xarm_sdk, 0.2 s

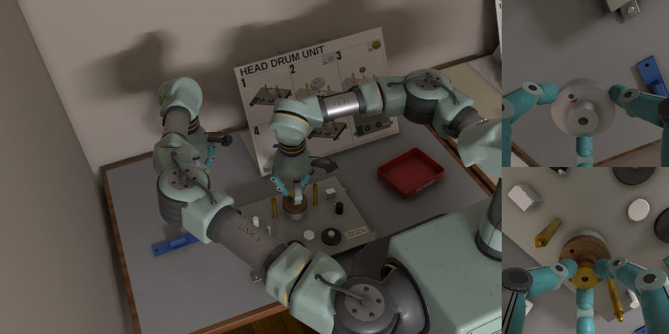R 484 127 98, 0 -1 -100, -28 96 -1, 20, tips 0 -18 147, 14 9 146, -17 9 147. L 633 321 121, 0 0 -100, -100 5 0, 56, tips 0 34 146, 31 -19 147, -33 -20 146. Base. Camera -285 462 1066, 66 -20 -72, -38 -92 -9
right.set_servo_cartesian([484.2, 126.9, 97.6, -179.7, -0.2, -163.9])
right.set_gripper_position(118)
right.move_thumb(0.0, -17.6, 146.7)
right.move_index(14.5, 9.0, 146.3)
right.move_middle(-16.8, 9.0, 147.1)
left.set_servo_cartesian([633.4, 320.5, 121.2, 179.8, 0.2, -92.8])
left.set_gripper_position(337)
left.move_thumb(0.0, 33.7, 146.2)
left.move_index(31.0, -19.3, 146.6)
left.move_middle(-32.5, -20.1, 146.1)
base.move(0.0, 0.0, 0.0)

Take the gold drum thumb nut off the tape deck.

right.set_servo_cartesian([483.6, 127.9, 99.2, -179.7, -0.3, -121.9])
right.set_gripper_position(27)
right.move_thumb(0.0, -4.6, 140.7)
right.move_index(0.5, -1.0, 138.2)
right.move_middle(1.2, 0.0, 138.1)
left.set_servo_cartesian([633.1, 320.5, 122.0, 179.9, 0.2, -92.8])
left.set_gripper_position(248)
left.move_thumb(0.0, 22.6, 143.0)
left.move_index(11.5, -11.8, 140.6)
left.move_middle(-13.7, -11.2, 140.0)
base.move(0.1, 0.1, 0.0)
